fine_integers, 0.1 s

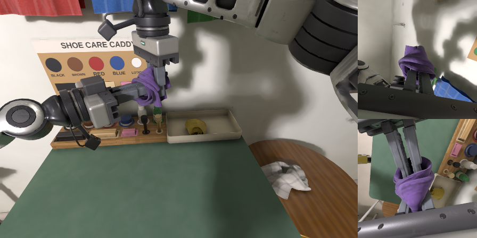R 504 -14 1081, 0 0 -100, 89 46 0, 15. L 488 20 1094, 47 -88 0, 88 46 6, 7. Base. Head -8 36. Camera 127 -12 1266, 80 -11 -59, -14 -99 0
50421,-1433,108140,16236,26868,52,1510,48818,1982,109428,8828,13692,-8003,689,0,0,0,-1408,6291

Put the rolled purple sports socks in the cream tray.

51036,-2545,108142,16263,26856,28,1050,48823,1921,109419,8832,13690,-8007,851,0,1,-3,-1415,6306
